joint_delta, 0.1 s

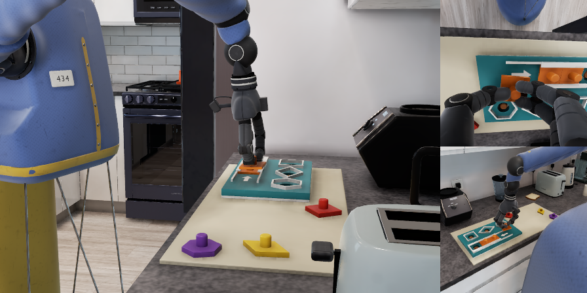R joints 114 19 -107 118 -66 10 83, 638 65 79, 8 10 -99, -27 96 8, 7, tips 0 -16 159, 15 12 160, -15 14 160. Torso joints 655. Camera 1178 -1111 370, -46 87 -19, 88 47 0

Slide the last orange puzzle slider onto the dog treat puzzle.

R490480504510506485524493t500504498i500497499m500496498
